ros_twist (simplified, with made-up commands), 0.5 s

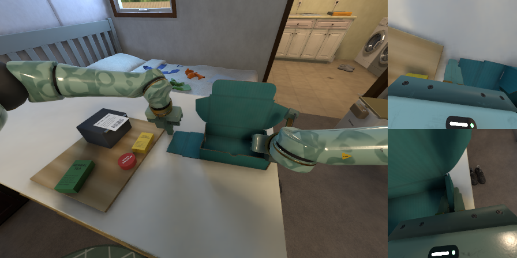R 611 -140 22, 70 2 -71, 3 -100 0, 9. L 606 195 14, 21 0 -98, 3 -100 0, 0. Base. Head 14 42. Camera 240 -1 390, 71 20 -67, 25 -97 -2

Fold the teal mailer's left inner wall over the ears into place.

right_twist: {linear: {x: 0.000, y: 0.000, z: 0.000}, angular: {x: 0.00, y: 0.00, z: 0.00}}
right_gripper: {position: 0.000}
left_twist: {linear: {x: 0.000, y: -0.017, z: -0.002}, angular: {x: 0.00, y: 0.00, z: -0.01}}
left_gripper: {position: 0.000}
cmd_vel: {linear: {x: 0.000, y: 0.001}, angular: {z: 0.004}}
head: {pan: 0.00, tilt: 0.00}
